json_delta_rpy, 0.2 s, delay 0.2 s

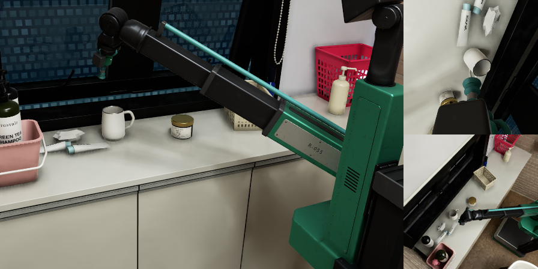R 608 631 284, 32 13 -94, 80 49 34, 40. Camera -759 999 752, 80 -43 -42, -45 -89 6

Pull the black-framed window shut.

{"arm": {"position": {"x": 28.4, "y": -35.4, "z": -13.9}, "rotation": {"roll": 1.9, "pitch": -3.3, "yaw": -3.3}}}
